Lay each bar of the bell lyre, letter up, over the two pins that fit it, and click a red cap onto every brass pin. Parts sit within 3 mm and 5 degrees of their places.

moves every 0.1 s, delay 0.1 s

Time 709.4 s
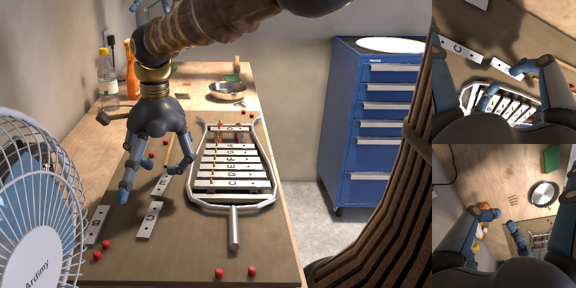C527 R457550629500600500552500414022t500479679i646500658m500521679r356500659e562488639 L467613441500600500408500540037t500528663i646500658m500472663r354500657e524504362

L501503499m500501500
L501507499t500496498i497500502m500506497r503500502
L501511499t500498500i500500499m500502500r499500500
L501514499t500497498i499500501m500505497r501500501
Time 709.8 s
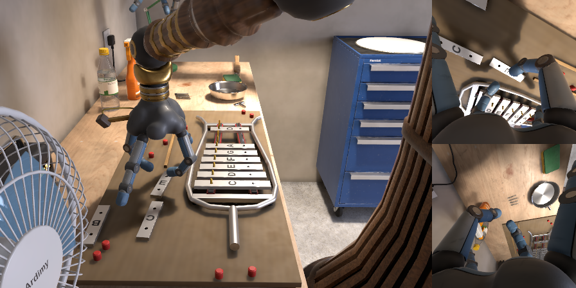C527 R457550629500600500552500414022t500479679i646500658m500521679r356500659e562488639 L467615441500600500408500540032t500526662i644500659m500475662r356500659e524506362

L501515499t500493495i496500503m500511493r505500504
L501514499t500499500i501500500m500501500r500500501
L501511499t500498500i496500503m500503499r503500503
L501508499t500504504i503500498m500493505r496500497
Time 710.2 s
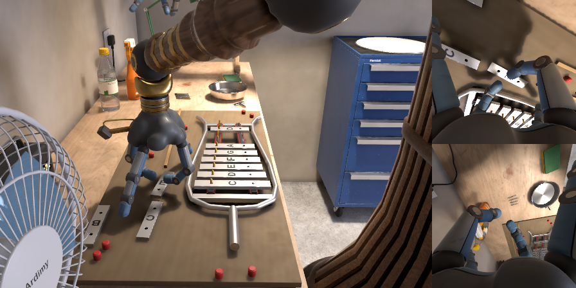C527 R457550629500600500552500414022t500479679i646500658m500521679r356500659e562488639 L466622441500600500408500540022t500522660i644500659m500480659r357500660e525510364

L501505499
L501503499501500500500
hold
Li502500498
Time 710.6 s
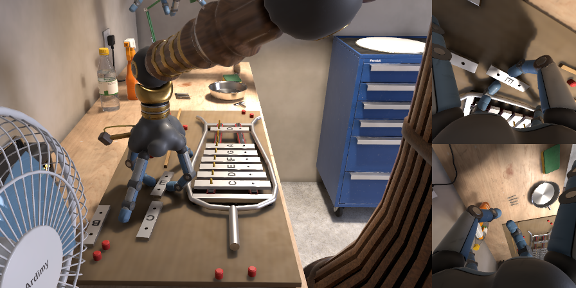C527 R457550629500600500552500414022t500479679i646500658m500521679r356500659e562488639 L466624441500600500408500540031t500525663i644500659m500475663r354500657e525511364

hold
Li502500498
Lt500497500i502500498m500503500
Lt500495500m500505500
Lt500495500m500505500
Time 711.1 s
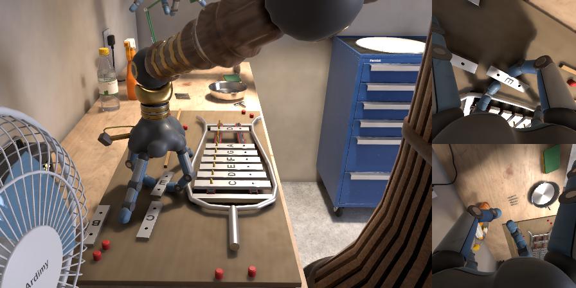C527 R457550629500600500552500414022t500479679i646500658m500521679r356500659e562488639 L466624441500600500408500540026t500522663i643500660m500477663r354500657e525511364

Lt500495500m500505500
Lt500499500m500502500
Lt500497497i502500498m500505496r502500501
Li500500499r503500503
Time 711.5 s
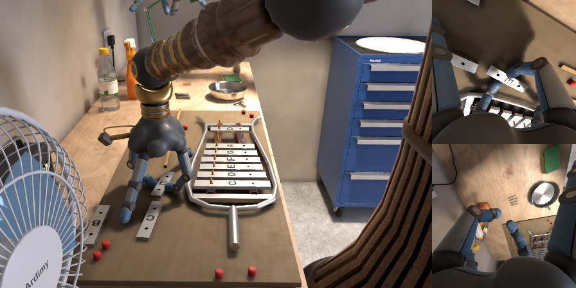C527 R457550629500600500552500414022t500479679i646500658m500521679r356500659e562488639 L466624441500600500408500540021t500520663i643500660m500479663r355500658e525511364

L501498500t500495497i499500500m500507496r504500503
L501495500r506500505
L501490499t500495497i502500498m500507496
L502486500t500495497i503500498m499508495r505500504
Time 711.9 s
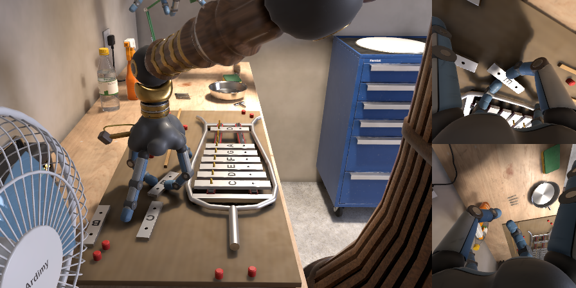C527 R457550629500600500552500414022t500479679i646500658m500521679r356500659e562488639 L466622441500600500408500540019t500519663i637500665m500481663r361500663e525510364

L506479506500495500500r505500503e496490500
L511475515500488500500t500494496i503500498m499509494r504500503e494490503
L518475528500479500500t500493495i501500499m499510493r503500502
L525480540500471500500
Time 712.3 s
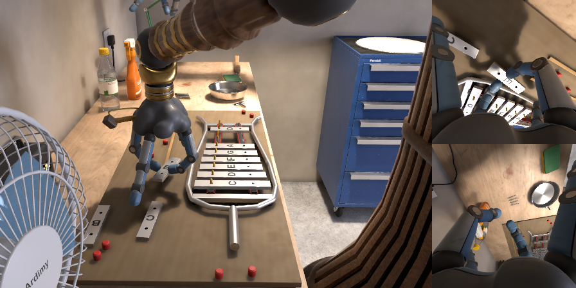C527 R457550629500600500552500414022t500479679i646500658m500521679r356500659e562488639 L471612448500600500403500523018t500518663i639500664m500481663r365500667e524507364

L528485546500467500500i499500500m499512492r503500502
L529489546500466500500t500492494i497500502
L529492547501465499500t500491494i495500504m499513491r503500502e492518528
L529493547501465499500t500491493i493500505m499514490r503500502
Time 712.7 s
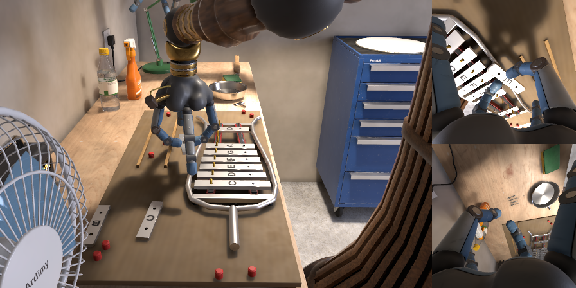C527 R457550629500600500552500414022t500479679i646500658m500521679r356500659e562488639 L483607468500600500404500471018t500518663i636500666m500481663r368500668e521513373

L530495547500464500500t500490493i496500503m499515490
L531497548500464500500
L531499550500463500500t500489492i498500501m499516489r503500502
L531500551501462500500m499517487e499526544
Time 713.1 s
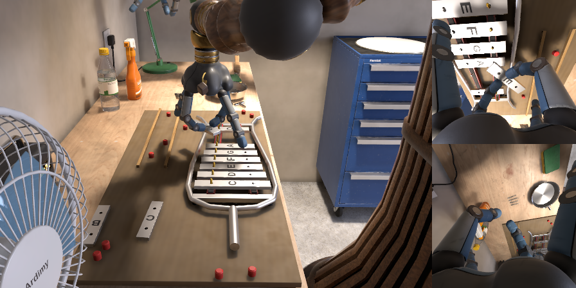C527 R457550629500600500552500414022t500479679i646500658m500521679r356500659e562488638 L496606490500600500434500425018t500518663i631500669m500481663r371500670e520525388

L531501549501463500500e501525543
L528503545501466500500t500488491i497500502m499519486r503500501e504524542
L524505538501471500500t500487490i496500502m499519485r503500501
L520506530500477500500
